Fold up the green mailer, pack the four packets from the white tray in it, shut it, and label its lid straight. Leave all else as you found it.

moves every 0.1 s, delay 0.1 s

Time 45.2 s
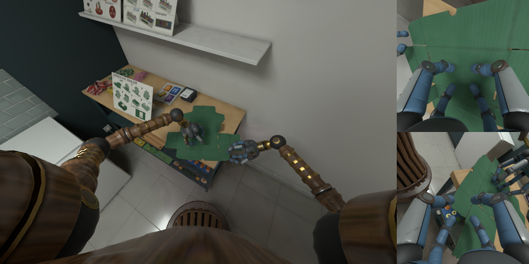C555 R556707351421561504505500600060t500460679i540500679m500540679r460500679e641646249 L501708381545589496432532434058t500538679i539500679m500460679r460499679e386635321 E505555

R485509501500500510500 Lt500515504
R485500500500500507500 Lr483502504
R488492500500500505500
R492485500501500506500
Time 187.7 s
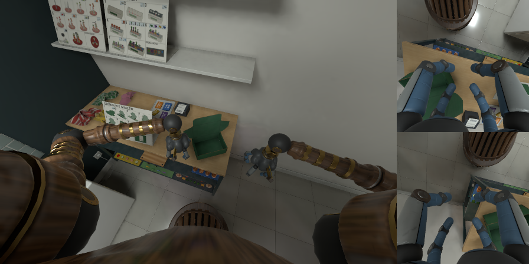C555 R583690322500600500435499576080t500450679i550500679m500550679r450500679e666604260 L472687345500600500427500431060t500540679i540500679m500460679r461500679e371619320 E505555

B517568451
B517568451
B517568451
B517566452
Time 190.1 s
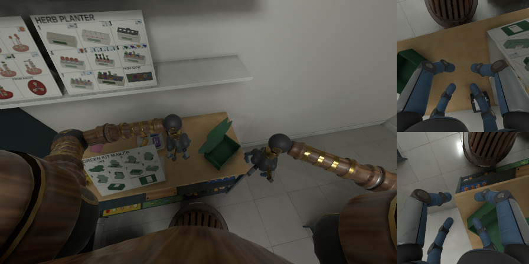C555 R584690321500600500435500576080t500450679i550500679m500550679r450500679e666604259 L472687344500600500427500431060t500540679i540500679m500460679r461500679e371619320 E505555

Li485500494m500492500r515500494
Li485500494m500496500r515500494
Li486500493r514500493
Li486500493r514500493
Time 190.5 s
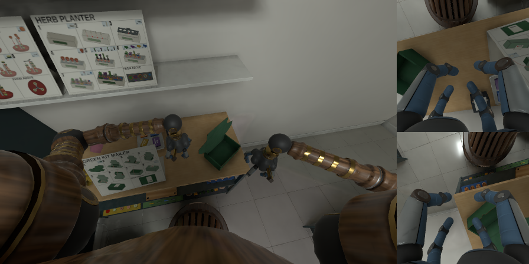C555 R584690321500600500435500576080t500450679i550500679m500550679r450500679e666604259 L472687344500600500427500431079t500549679i526500675m500451679r475500675e371619320 E505555

Li487500492r513500492
Li487500492r513500492
Li488500491r512500491
Li488500491r512500491
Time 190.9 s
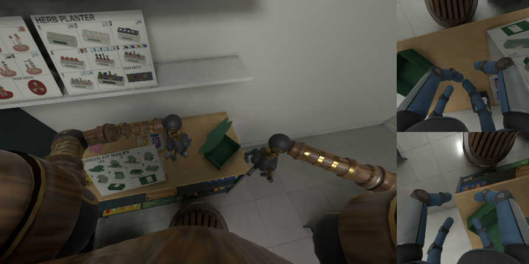C555 R584690321500600500435500576080t500450679i550500679m500550679r450500679e666604259 L472687344500600500427500431079t500549679i510500667m500450679r491500667e371619320 E505555

Li488500490r512500490
hold
Li488500490r512500490
hold
hold
hold
L499500500
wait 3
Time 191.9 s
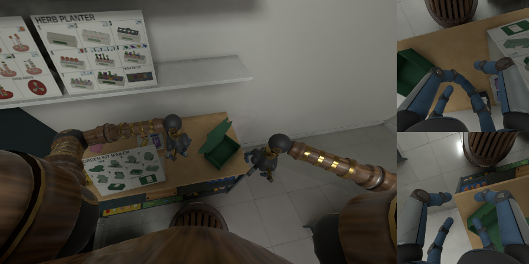C555 R584690321500600500435500576080t500450679i550500679m500550679r450500679e666604259 L472687345500600500427500431079t500549679i507500664m500450679r493500664e371619320 E505555

L493512520500504500500i495500496r505500496
L486525542500508500500
L482529551500510500500
L481528551500510499500
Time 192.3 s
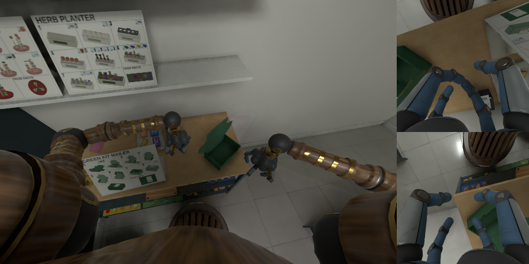C555 R584690322500600500435499576080t500450679i550500679m500550679r450500679e666604260 L469694356499600500422499437079t500549679i508500664m500450679r493500664e371618321 E505555

L478526549501509499500e502493507
L475524545501509500500e501492507
L469520542501508500500e499493503
L462516539502508499500e495493499
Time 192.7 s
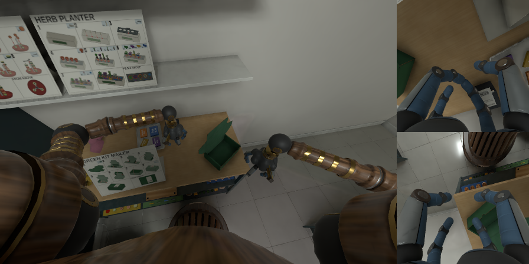C555 R584690321500600500435500576080t500450679i550500679m500550679r450500679e666604259 L460705375500600499415499448079t500549679i508500664m500450679r493500664e372615323 E505555

L455513535502507499500e491493496
L451510531501506500500e490493495
L449509530501506500500e492494496
L449509530501506500500e494494498
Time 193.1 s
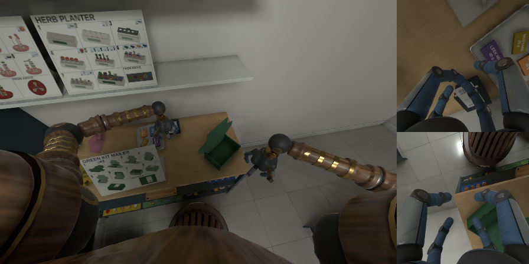C555 R584690321500600500435500576080t500450679i550500679m500550679r450500679e666604259 L442711391500600499409500458079t500549679i508500664m500450679r493500664e369612322 E505555

L453510531501505500500e499496502
L456511532501504500500e504498505
L459512532501503500500e510501509
L461513533501503501500e514503511
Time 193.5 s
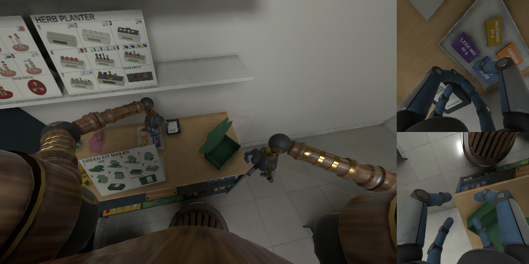C555 R584690321500600500435500576080t500450679i550500679m500550679r450500679e666603259 L421716405501600499406500465079t500549679i508500664m500450679r493500664e368610322 E505555

L461514533501503501500e518504515
L465513531501503501500e521504516
L478507518
hold
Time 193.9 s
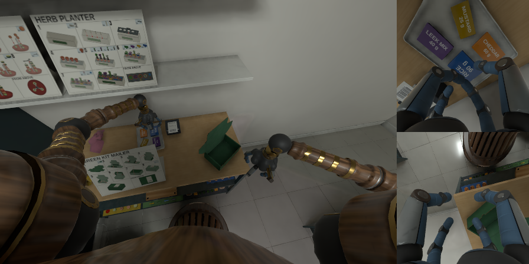C555 R584690321500600500435500576080t500450679i550500679m500550679r450500679e666604259 L403723420501600499405500470079t500549679i508500664m500450679r493500664e375611328 E505555

L500499499
hold
L501499499501500500500i497500500r503500500
L501499499i495500496r505500496
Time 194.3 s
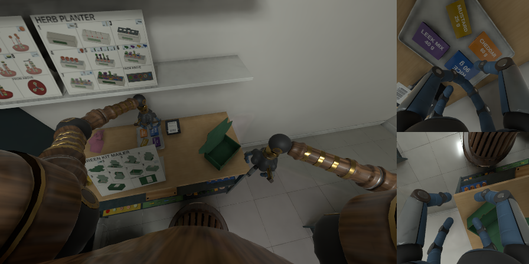C555 R584690321500600500435500576080t500450679i550500679m500550679r450500679e666604259 L402723421500600500405500470079t500549679i508500664m500450679r493500664e375611329 E505555

hold
Li495500496r505500496
Li495500496r505500496
hold
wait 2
